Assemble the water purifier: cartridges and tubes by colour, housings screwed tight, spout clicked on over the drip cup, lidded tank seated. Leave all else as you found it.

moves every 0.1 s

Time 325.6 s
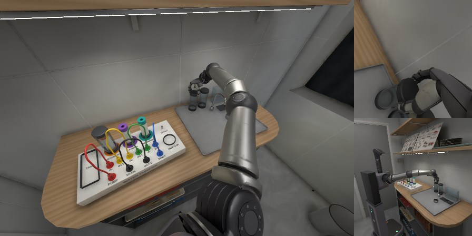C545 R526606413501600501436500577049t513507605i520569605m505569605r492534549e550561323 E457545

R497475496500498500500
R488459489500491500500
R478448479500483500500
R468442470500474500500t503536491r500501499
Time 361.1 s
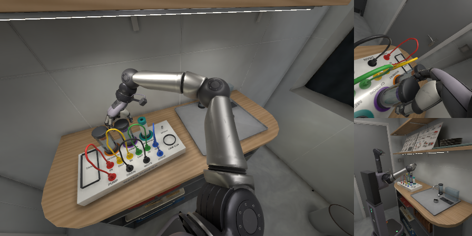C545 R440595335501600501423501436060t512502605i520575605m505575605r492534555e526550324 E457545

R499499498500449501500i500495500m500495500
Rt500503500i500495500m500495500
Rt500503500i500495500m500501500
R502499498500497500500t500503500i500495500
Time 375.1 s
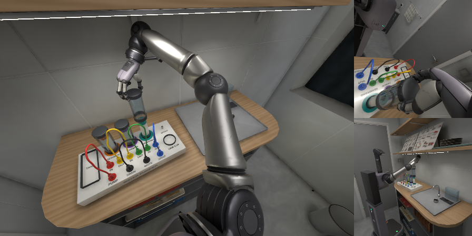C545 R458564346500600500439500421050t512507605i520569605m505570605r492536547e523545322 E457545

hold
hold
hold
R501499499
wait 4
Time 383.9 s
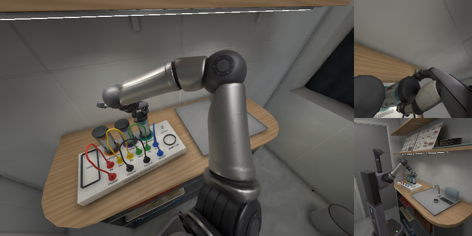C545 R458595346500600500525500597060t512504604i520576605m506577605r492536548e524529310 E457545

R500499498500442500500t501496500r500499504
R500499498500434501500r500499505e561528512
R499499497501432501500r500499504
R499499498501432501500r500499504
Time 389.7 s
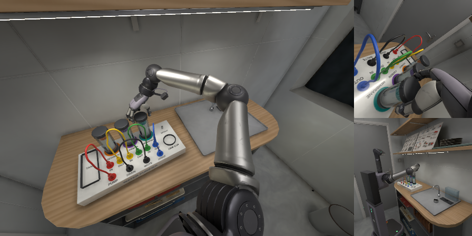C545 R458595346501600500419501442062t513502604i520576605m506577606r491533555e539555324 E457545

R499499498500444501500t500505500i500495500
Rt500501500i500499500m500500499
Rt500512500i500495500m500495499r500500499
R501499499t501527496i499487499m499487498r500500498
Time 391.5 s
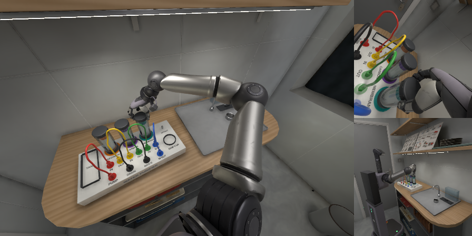C545 R458595346502600500402502519051t513509605i520572605m506573605r491536548e551550319 E457545

R500500500500566501500t501506500i499495500m499496500
R500500500500567501500t501504500i499496500
R501500500501569500500t501503500m500496500r500499501e463456485
R501500500501570500500t501506500i499494500m500495500r500499502
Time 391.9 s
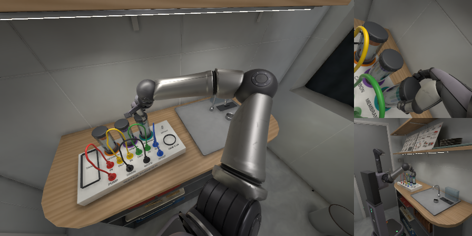C545 R458595346500600499440501580052t513508605i520573605m505574605r491536548e546538314 E457545

R502500501501571499500t500507500i499494500r500500501
R502500501501571499500t500503500i500498500m500498500r500501500e437471486
R502499500501569499500t499499500i500501500m500501500r500501499
R501499499502549499500t499498500i500503500m500503500
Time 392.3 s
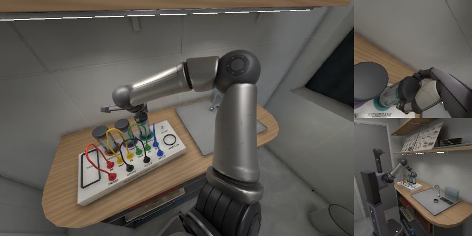C545 R458595346500600499512501599053t514506605i521572605m506573605r491536548e527528310 E457545

R500499499501522499500t500497500i500504500m500505500r500500499
R500499499501488500500t501497500i500505500m500505500e511503502
R500500499500460500500t500495500r500499503
R500499498500442500500r500499504
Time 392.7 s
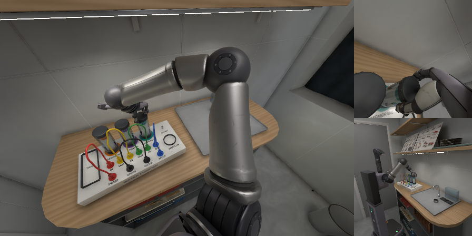C545 R458595346500600500518500598063t513503605i520578605m506578605r491536548e526527309 E457545

R500499498501434501500t499498500r500499504e561526514
R499498497501432501500r500499504
R499499498501431501500r500499504
R499498498501432501500e543545515
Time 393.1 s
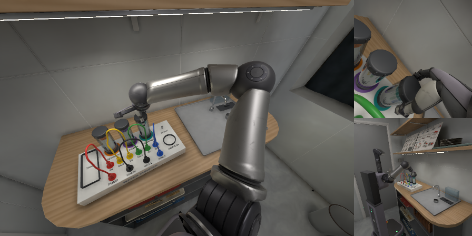C545 R458595346500600499448501585065t513500605i520578605m506579605r491534554e544536313 E457545

R499499499501433501500
R499498500501434501500
R500498501501434501500
R500498501501434501500
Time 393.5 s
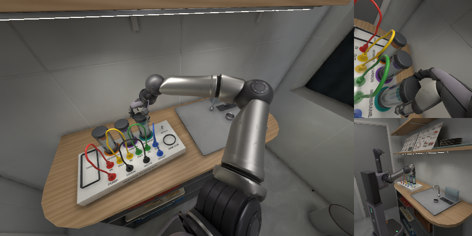C545 R458595345501600499404502528065t513501605i520578605m506579605r491534555e551549318 E457545

R500499500501432502500
R499499499501431502500
R499499498500430502500t500501500i499499500m499499500
R499499498500430502500t500504500i499495500m499495500e447508515
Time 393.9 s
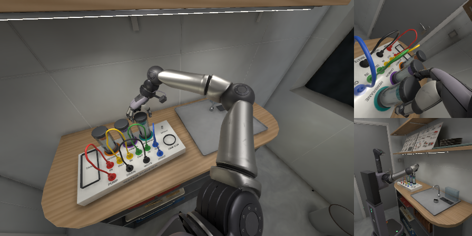C545 R458595346501600500410501456065t513501605i520578605m506578605r491534555e542553323 E457545

R499499498500431501500
R499499498500447501500t500504500i500496500m500495500
R499499498500468501500t500504500i500497500m500496500
Rt500506500i500497500
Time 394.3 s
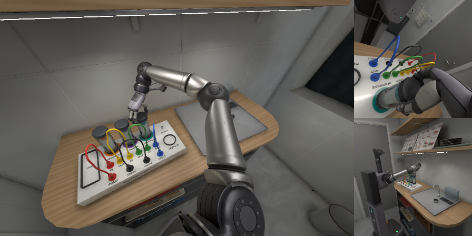C545 R458595345500600500454500411055t513505605i520573605m505573605r491534555e527555326 E457545

Rt501521498i500490499m500490498r500500498
Rt502536492i499482498m500483496
Rt502536492m500482496r500500498
Rt501531493m500484496r500500498
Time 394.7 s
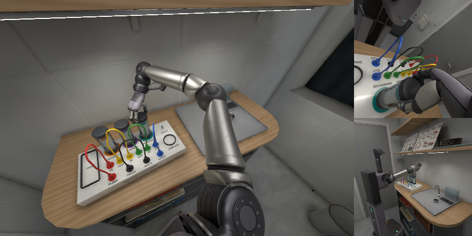C545 R458596345500600500457500410050t513508605i520570605m505571605r491534553e526555326 E457545

Rt500522497i499489499m500488498r500500498
Rt500516499i499492500m501491499r500500498
Rt500511499i499494500m501493499r500500498
Rt500509499i499496500m501495499r500500498
R501498498t500507500i500497500m501496500r500501498
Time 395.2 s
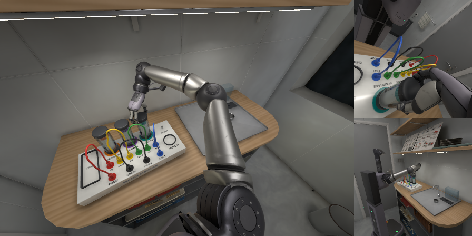C545 R458595345500600500456500410052t513506604i520571605m505571605r491534550e526555326 E457545

Rt499506500i500498500m501497500
Rt499505500
R500498499t500508500i499496500m500495499r500500501
Rt501513499i499494499m500493498r501500500
Rt501515499i499493500m500492499r500501499
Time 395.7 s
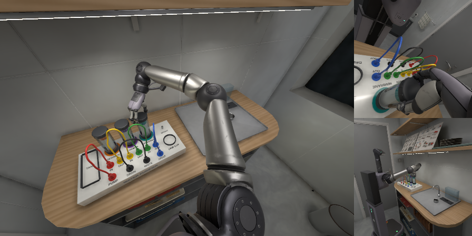C545 R458595345500600500456500410052t513506605i520571605m505572605r492535549e526555326 E457545

R500498499500507500500m500492499r500501498
R500498498500526500500t501512499i499494500m500493499
R500498498500546500500t501511499i499495499m500494499
R501498498500561500500t501510499r500500499
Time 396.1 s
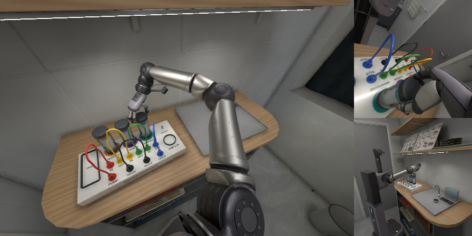C545 R458595346501600501432501427052t513507604i520571605m505572605r491536548e532554325 E457545

R501498499500567500500t501508500i499496500m500495499e555499488
R500498498499569500500t501506500m500495499
R500498498500569501500t501504500i499496500m500495499r500500501
R499499498500568501500i499495500m500494499r500499502
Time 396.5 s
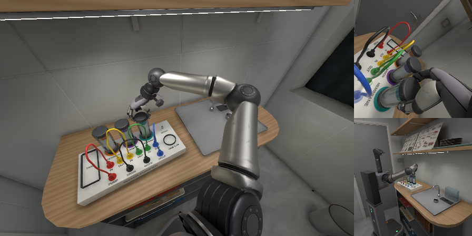C545 R458595346502600500400502493053t512507604i520572605m505573605r491536547e548553321 E457545

R500499498500567501500t502509500i499493500m500492499
R500499499500567501500t502510500i499492500m500491499r500500501e502468483
R500499499500567501500r500501499
R500499499501568500500
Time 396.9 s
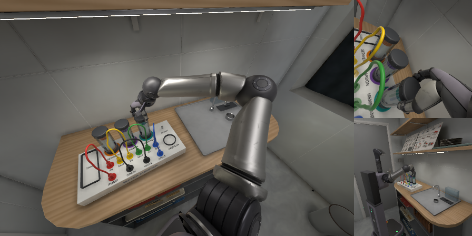C545 R458595345501600499421501562052t513508605i520572605m505573605r491536548e550544316 E457545

R501499499501569500500e460455483
R502499499501570499500t501510499r500500499
R502499500501571499500t501508500i499494500m500493500
R502499500501571499500t500502500i500498500m500498500e436473485
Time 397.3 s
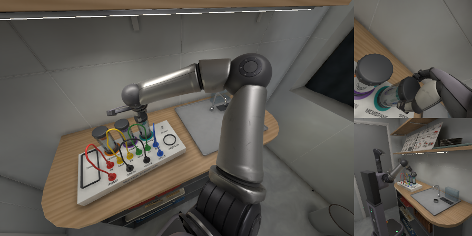C545 R458595346500600499486501599052t515507605i520572605m505572605r491536547e536530310 E457545

R502499499501567499500t499499500i500501500m500501500r500500501
R502499498501546499500t498498500i500502500m500503500
R501499498501519499500t499498500i499504500m500504500
R500499499501485499500t500497500i500504500m500505500e513502503
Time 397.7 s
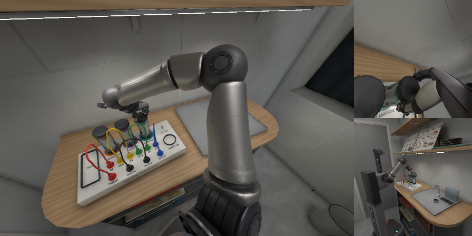C545 R458595346500600500532500595058t513505605i520575605m505576605r491536548e521525307 E457545

R500499499501458500500t500496500i500504500r500499503
R500499499500441500500i500502500r500498505
R500499498500433501500r500498505e562527515
R499499497501431501500r500499504
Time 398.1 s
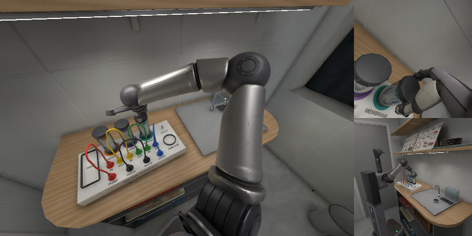C545 R458595346500600499471501596064t513501605i520578606m505578605r491534553e535529310 E457545

R498499498501431501500
R499499498501432501500r500500502e543546517
R499498499501433501500
R500498500501434501500
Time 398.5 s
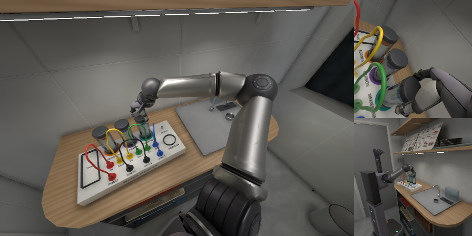C545 R458596345501600499414502551064t513501605i520578606m505578605r491534555e550543315 E457545

R500498501502434502500
R500499500501433502500
R499499500501432502500
R499499499501431501500
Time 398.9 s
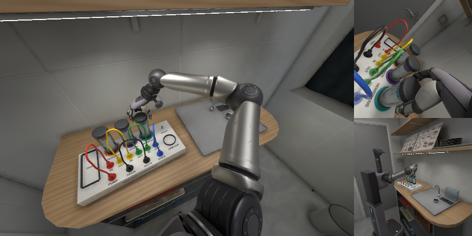C545 R458596346501600500402501481064t513501605i520578606m505578605r491534555e548552320 E457545

R499499499501430502500t500501500i500498500m500498500e455510516
R499499498500430501500t500504500i500496500m500495500
R499499498500432501500i500496500
R499499498500448501500i500496500m500495500
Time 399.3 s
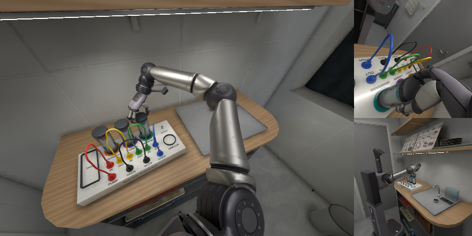C545 R458595346501600501442501418057t513504605i520574605m505574605r491534555e533554325 E457545

Rt500503500i500497500m500501500
Rt500506500i500497500m500497500
Rt501522497i499490499m500489498r500500498
R500499499500500500500t502537492i499482498m500481496
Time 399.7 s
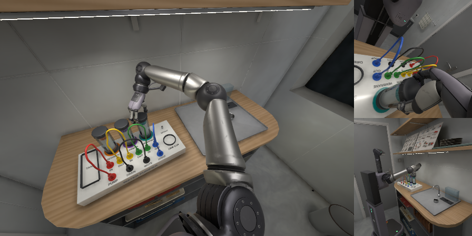C545 R458595345500600500458500409051t513507605i520571605m505572605r491534554e526554326 E457545

Rt503538490i499481497m500481495r500500497
Rt502532493i499483498m500482496
Rt501524496i498488499m500486498r500500498
R500499498500508500500t501515499i498492500m500491499r500500498
R500499498500528500500t500510499i499495500m500493499r500500498
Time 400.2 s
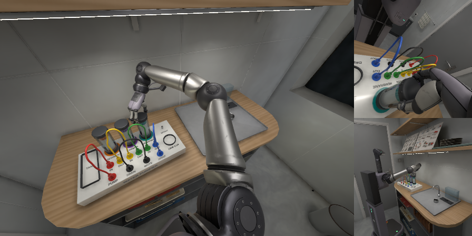C545 R458595345500600500454500411051t513507605i520570605m505572605r491534551e526554326 E457545

R500499499500548500500t500508500i499496500m500495500r500500498
R500500499500562500500t500506500i499497500m500496500r500501498e555498491
R500500499499568500500t501505500i499498500
R499500499499570500500t501508500i499496500m500494499
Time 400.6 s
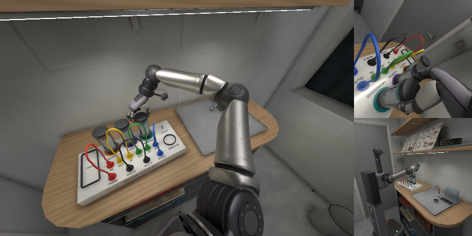C545 R458595346501600501410501457053t512507605i520572606m505573606r491535549e541553324 E457545

R499500499499570501500t502513499i499492499m500491498r500501500e540491483
R499500499500569501500t502519498i499489499m500488498r500501499
R500500499500567501500t502518498e515476483
R500500499500566500500t501515499i499491500m500490499r500501499
